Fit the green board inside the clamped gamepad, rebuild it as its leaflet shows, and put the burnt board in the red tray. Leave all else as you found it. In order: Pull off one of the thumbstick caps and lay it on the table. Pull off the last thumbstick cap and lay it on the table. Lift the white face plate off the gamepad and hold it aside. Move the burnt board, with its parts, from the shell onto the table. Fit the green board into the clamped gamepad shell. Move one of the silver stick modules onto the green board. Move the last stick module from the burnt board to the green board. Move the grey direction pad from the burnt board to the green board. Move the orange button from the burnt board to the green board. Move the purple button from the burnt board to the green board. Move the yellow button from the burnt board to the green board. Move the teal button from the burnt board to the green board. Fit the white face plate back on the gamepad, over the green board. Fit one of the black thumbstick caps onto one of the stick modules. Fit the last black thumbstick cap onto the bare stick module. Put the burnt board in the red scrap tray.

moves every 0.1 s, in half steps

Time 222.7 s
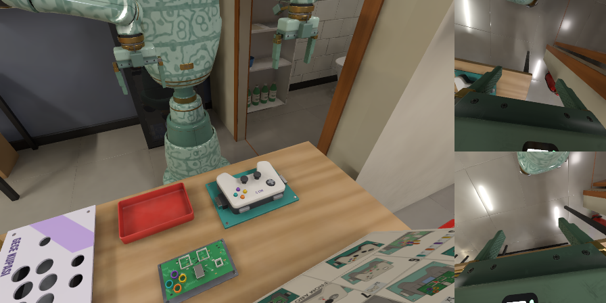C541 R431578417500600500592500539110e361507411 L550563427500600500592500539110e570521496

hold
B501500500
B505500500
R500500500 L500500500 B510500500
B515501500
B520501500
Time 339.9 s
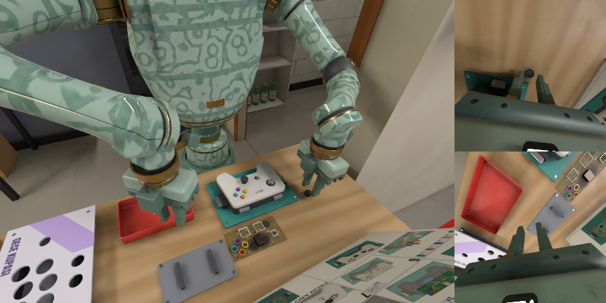C541 R471596308500600500595500469024e405517324 L553615342500600500539500408026e581564409

hold
L498500500
hold
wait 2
L498508500
L498516500
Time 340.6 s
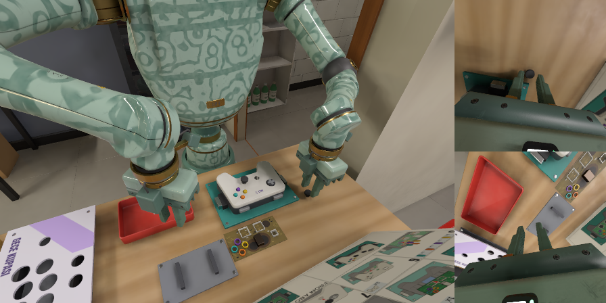C541 R471596308500600500595500469024e405517324 L553616342500600500539500408026e581564409

L498520500
L500518500
L500514502
L500508502
hold
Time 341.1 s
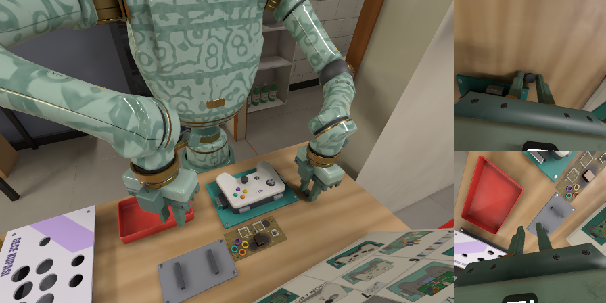C541 R471596308500600500595500469024e405517324 L552620342500600500539500408026e580566410

hold
L500500500500500500474
hold
hold
hold
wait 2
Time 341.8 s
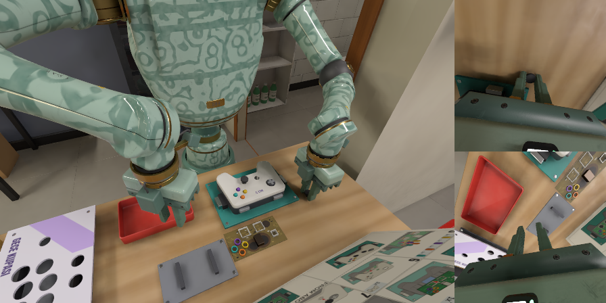C541 R471596308500600500595500469024e405517324 L552620342500600500539500408018e579566410

L498488500
L498476500
L500458502
L498442502
L478430505
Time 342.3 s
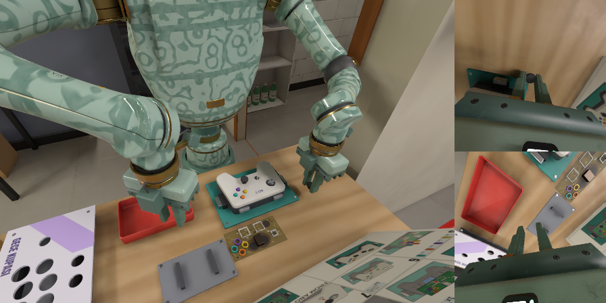C541 R471596308500600500595500469024e405517324 L552610342500600500539500408018e582563409

L452430509
L426450512e487486470
L406472517
L397484519
L398488517
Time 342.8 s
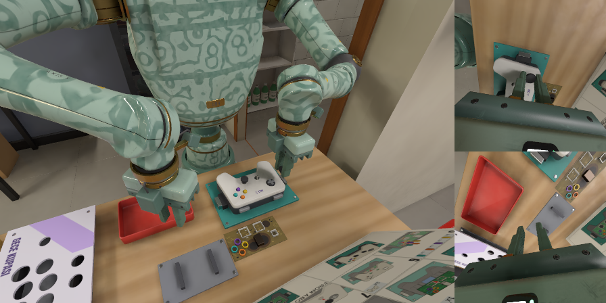C541 R471596308500600500595500469024e405517324 L530601346500600500539500408018e578559401

L410494515
L432504512
L460514509e474518497
L484520504
L496518502
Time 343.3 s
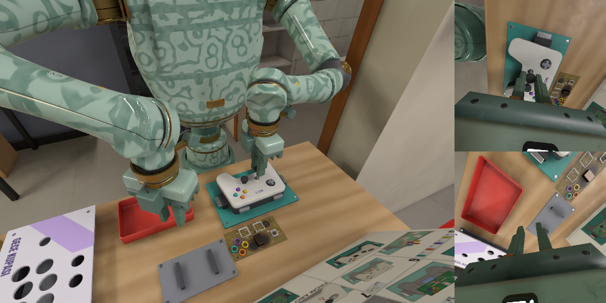C541 R471596308500600500595500469024e405517324 L518604348500600500539500408018e571561397

L500512500
hold
L500504500
hold
hold
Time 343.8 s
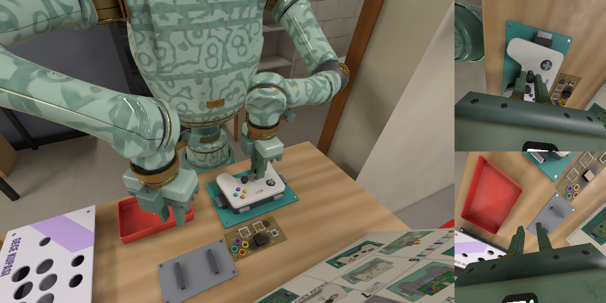C541 R471596308500600500595500469024e405517324 L518605348500600500539500408018e570562397

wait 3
L500502500
L498506498
L498508498
L498508500
L500508500
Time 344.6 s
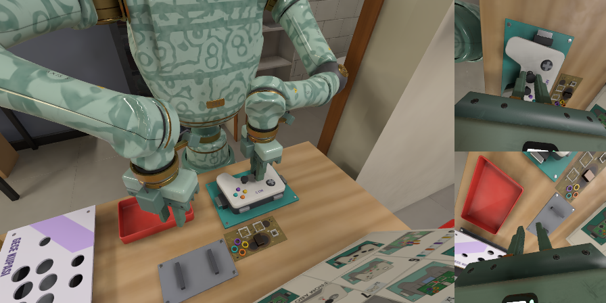C541 R471596308500600500595500469024e405517324 L518607348500600500539500408018e569563398

L500506500
L500504502
hold
hold
hold
L500504500
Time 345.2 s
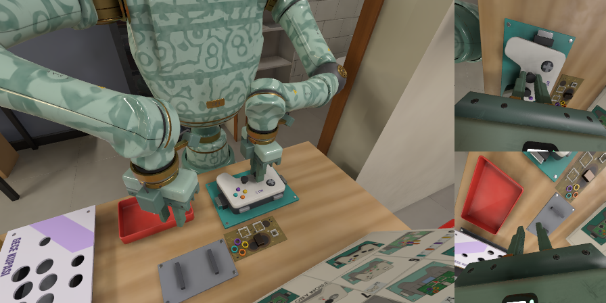C541 R471596308500600500595500469024e405517324 L518608348500600500539500408018e569564398

L500510500
L500514500
L500516500
L500518500
hold
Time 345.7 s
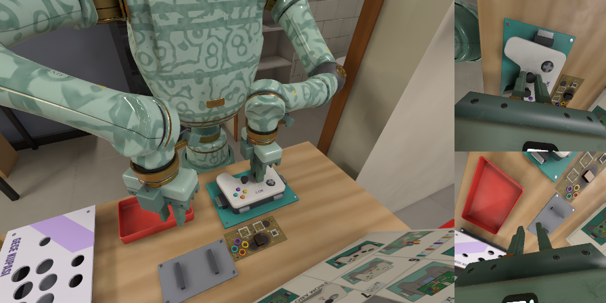C541 R471596308500600500595500469024e405517324 L518608348500600500539500408018e569564398

L500512500
L500506500
L500500500
L500494500
L500496500
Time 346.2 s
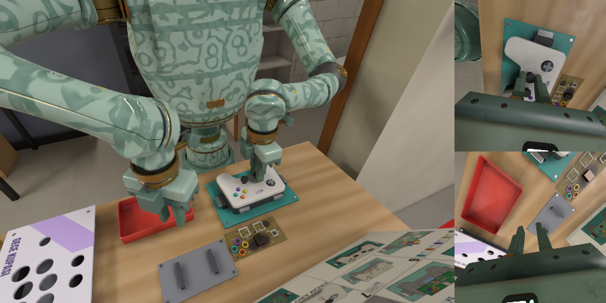C541 R471596308500600500595500469024e405517324 L518608348500600500539500408018e569564398

L500502500
hold
hold
R514502502500494500500 L500500500498500500510
R530504503500486500500 L500498500498500500508
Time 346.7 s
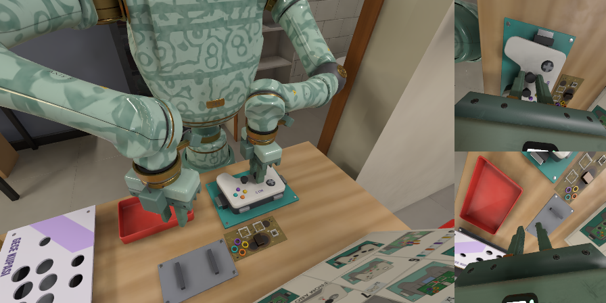C541 R473597308500600500596500472024e406517324 L518608348500600500539500408028e569564398

R552508504500476500500 L500486502
R568512506500468500500 L502468502
R578514506500464500500 L514444506
R578512506500464500500 L530426513500500500540e542456491
R578512506500464500500 L557432526502500500540e560458512
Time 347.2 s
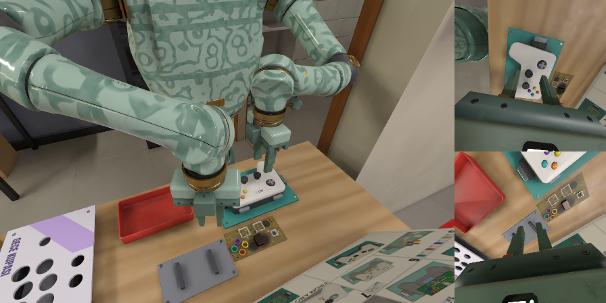C541 R489600309500600500600500498024e424519322 L521598349500600499539499408041e574558396

R578512506498464498500 L581450538502500500540
R578512506498464498500 L593464541502500500534
R578514506498466500500 L591472541
R570528506500468500500 L571480532e549484549
R560542506500472498500 L547488521
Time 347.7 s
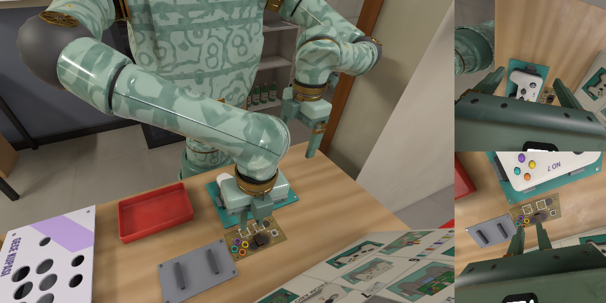C541 R511606310499600500595500532024e444523325 L543588359500600499539500408100e592550408

R538548503500482498500 L522494511
R514542500498492498500
R502534500
R498522500
R500512500
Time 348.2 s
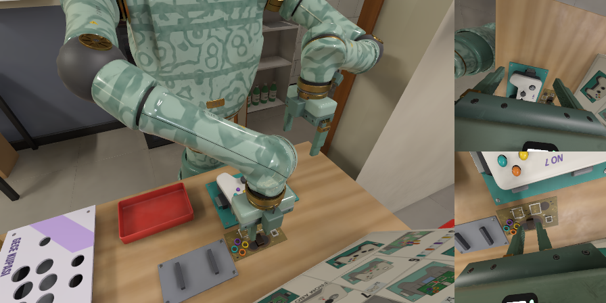C541 R515614310500600500593500538024e451530329 L545588359500600500539500408100e594550410

R500506500
hold
R498500500
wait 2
R500510500
R500522500500502502500
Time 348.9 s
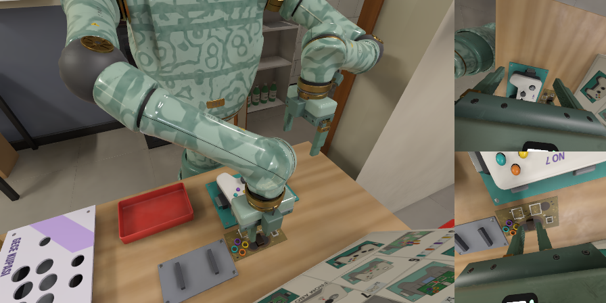C541 R515616310500600500593500538024e451531329 L545588360500600500539500408100e594549410

R500526500
R500520500500500500500
R500514502
R500508502
hold
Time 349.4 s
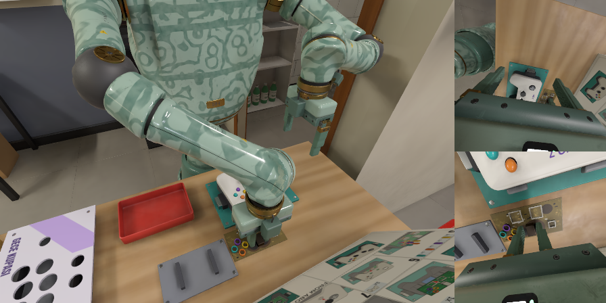C541 R515621310500600500593500537024e453534331 L545588359500600500539500408100e594549410

R500502500
R500500500500500500484
hold
hold
hold
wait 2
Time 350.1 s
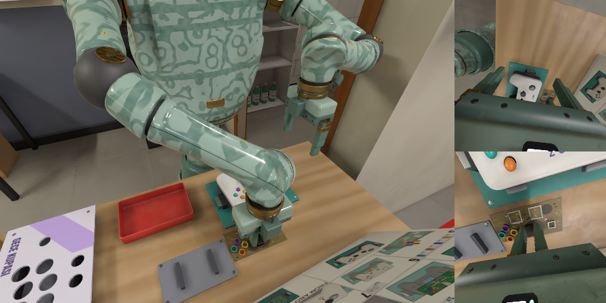C541 R515621310500600500593500537015e453535331 L545588359500600500539500408100e594549410

R498484502
R498464502
R494436500
R484418502
R450432513
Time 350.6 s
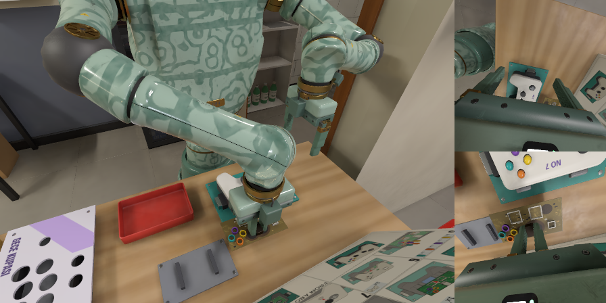C541 R512608311500600499593500537015e449526327 L545588359500600500539500408100e594550410

R415464525
R393486529
R385496531
R387502531e392492495
R387504531e392496503
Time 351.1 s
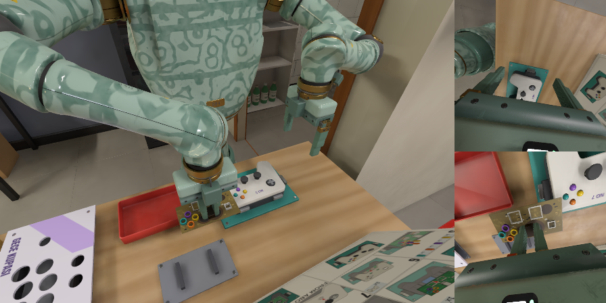C541 R485605318500600499593500537015e422520322 L545588359500600500539500408100e594550410

R385502531500498502500
R387502531
R389502531
R399506529
R425516520
